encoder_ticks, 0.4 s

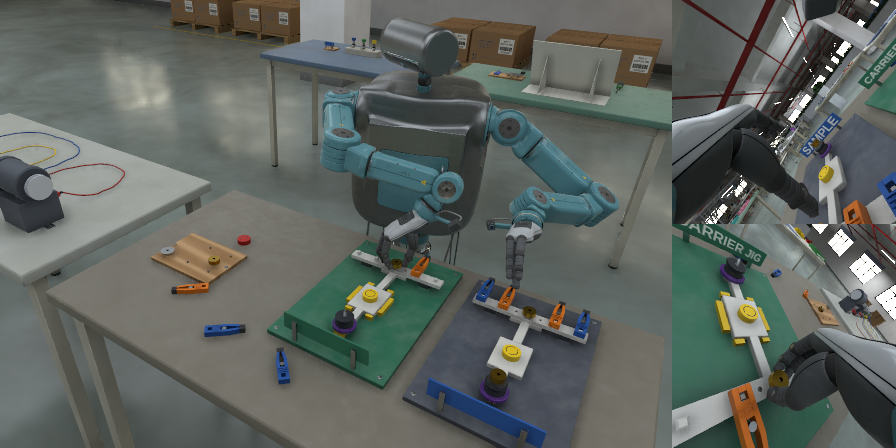R joints 99 -12 -98 75 75 -116 153, 474 30 49, 0 0 -100, 35 -93 0, 21, tips 15 29 124, 24 65 125, 6 65 126. L joints 26 57 -22 130 0 -51 48, 571 290 131, 70 8 -71, -71 19 -68, 96, tips 15 12 123, 21 -106 124, 4 -106 125. Torso joints 242. Base. Camera 1479 175 748, -82 -25 -51, -30 95 2
3180,1916,934,2897,2899,732,3787,21,15,29,124,24,65,125,6,65,126,2348,2700,1795,3527,2053,1471,2598,96,15,12,123,21,-106,124,4,-106,125,242,0,0,2048

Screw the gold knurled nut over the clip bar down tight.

3208,2012,916,3118,2776,838,3553,27,15,26,124,24,67,125,6,67,126,2350,2701,1795,3529,2055,1469,2597,96,15,12,123,21,-106,124,4,-106,125,241,0,0,2048
